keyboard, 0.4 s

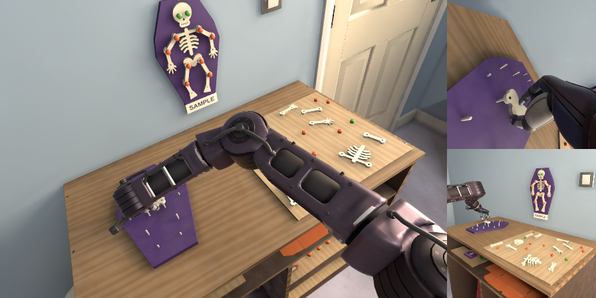R -275 582 412, 18 97 18, -58 -4 81, 11, tips 13 22 104, 13 55 105, 5 37 60, -8 34 53, -18 33 48. Base. Camera 640, -9 69 72, 99 13 0

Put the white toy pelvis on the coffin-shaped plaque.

> f4 k1 q1 x4
